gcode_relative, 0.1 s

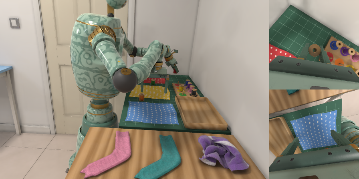R 341 -250 163, 1 0 -100, -100 0 -1, 110. L 558 379 109, 54 20 -82, 33 -94 -1, 34. Base. Camera 270 -1186 521, -3 93 -36, 100 5 4

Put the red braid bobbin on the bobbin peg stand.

T2 G91 G1 X3.3 Y-19.5 Z-0.3 A-0.3 B0.0 C-2.5 S30.7
